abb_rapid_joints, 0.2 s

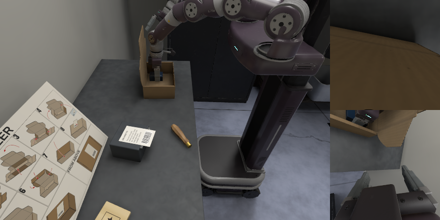R joints 31 37 23 98 -84 -35 -55, 527 -318 191, 60 30 -74, 67 31 67, 88. L joints -36 81 9 43 0 46 39, 494 -125 22, -1 0 -100, 6 -100 0, 63. Torso joints 778. Base. Camera 406 834 604, 4 -75 -66, -100 -4 0
T_ROB_R: MoveAbsJ [30.6,37.0,23.2,97.9,-83.6,-34.8,-55.4], vmax, fine, tool0;
T_ROB_R: g_MoveTo 88.2;
T_ROB_L: MoveAbsJ [-35.9,81.1,9.5,43.3,0.0,46.3,39.2], vmax, fine, tool0;
T_ROB_L: g_MoveTo 63.4;
Set_torso [777.5];
Set_base [0.0,0.0,0.0];

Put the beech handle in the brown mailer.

T_ROB_R: MoveAbsJ [30.6,36.9,23.3,98.0,-83.5,-34.8,-55.5], vmax, fine, tool0;
T_ROB_L: MoveAbsJ [-36.1,72.9,11.9,49.6,0.0,45.7,39.4], vmax, fine, tool0;
Set_base [0.0,-0.1,0.0];
